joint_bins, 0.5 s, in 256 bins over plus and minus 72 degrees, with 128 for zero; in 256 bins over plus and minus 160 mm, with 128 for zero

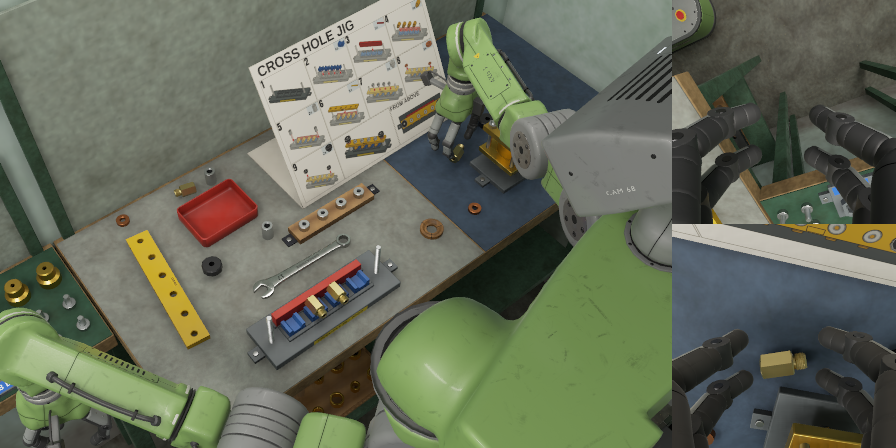R joints 22 42 23 23 146 107 -160, 627 -415 40, 0 0 -100, 25 -97 0, 51, tips 18 -34 147, 18 34 146, -18 33 147, -18 -34 147. L joints 36 7 64 40 122 145 -28, 476 486 134, 0 0 -100, 40 92 0, 35, tips 18 26 147, 18 -25 146, -18 -26 146, -18 25 146. Torso joints 770. Base. Camera -101 474 1210, 48 -38 -79, -62 -79 1

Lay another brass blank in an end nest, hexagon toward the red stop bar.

128 133 118 126 132 120 132 104 128 128 128 128 128 128 128 128 128 128 128 128 128 128 128 128 128 128 128 71 128 128 128 128 128 128 128 128 128 128 128 128 128 128 128 128
